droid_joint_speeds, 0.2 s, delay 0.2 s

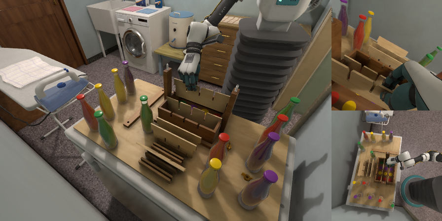R joints 3 33 119 26 -75 34, 468 -331 1009, 12 21 -97, 97 -25 6, 0, tips 15 40 123, 22 54 125, 6 53 125, -10 43 56, -22 42 51. Torso joints 448. Base. Camera 1038 -277 1425, -68 -22 -70, -28 96 -3

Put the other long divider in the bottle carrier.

[0.00, 0.00, 0.00, 0.00, 0.01, 0.00, 1.00, 0.000, 0.000, 0.000, 0.000, 0.000, 0.000, 0.000, 0.000, 0.000, 0.000, 0.000, 0.000, 0.000, 0.000, 0.000, 0.000, 0.000, 0.000, 0.00]
